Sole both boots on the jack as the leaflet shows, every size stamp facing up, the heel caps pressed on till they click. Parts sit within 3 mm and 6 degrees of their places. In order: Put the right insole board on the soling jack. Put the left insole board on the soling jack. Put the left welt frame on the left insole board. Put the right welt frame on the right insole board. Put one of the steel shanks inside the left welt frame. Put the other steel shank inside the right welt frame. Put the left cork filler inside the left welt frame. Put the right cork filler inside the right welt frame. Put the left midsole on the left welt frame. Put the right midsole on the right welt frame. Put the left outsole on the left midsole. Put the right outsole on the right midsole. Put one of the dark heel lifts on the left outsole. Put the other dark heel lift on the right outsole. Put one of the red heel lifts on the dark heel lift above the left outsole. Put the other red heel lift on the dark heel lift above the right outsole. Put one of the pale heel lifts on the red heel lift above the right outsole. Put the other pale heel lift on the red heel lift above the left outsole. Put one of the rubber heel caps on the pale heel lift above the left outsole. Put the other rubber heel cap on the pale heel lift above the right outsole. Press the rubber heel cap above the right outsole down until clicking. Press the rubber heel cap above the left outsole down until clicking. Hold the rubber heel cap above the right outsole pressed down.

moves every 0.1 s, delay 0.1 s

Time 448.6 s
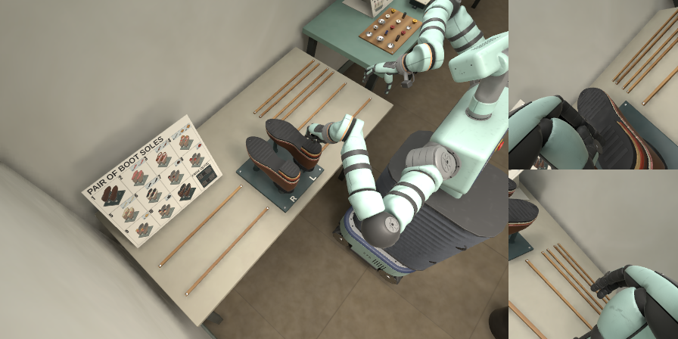C562 R604707444500600500425500566071t512497604i518581605m503581605e657668494 L550728400500600501574500433000t518463567i514459605m505464563e578690310

hold
Lt500500502i500498501
Lt499501515i499486503m500499509
Lt497516532i500472503m499491526
Lt496535534i501458500m498467539
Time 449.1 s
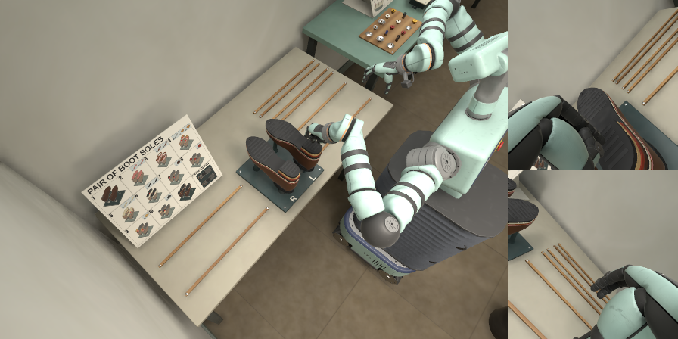C562 R604707444500600500425500566071t512497604i518581605m503581605e657668494 L550728400500600501574500433000t517465583i514448607m505463574e578690310

Lt496544521i503466498m499450532
Lt498534506i504479497m500456516
Lt499517499i503488497m500479504
Lt500507498m500491499
hold
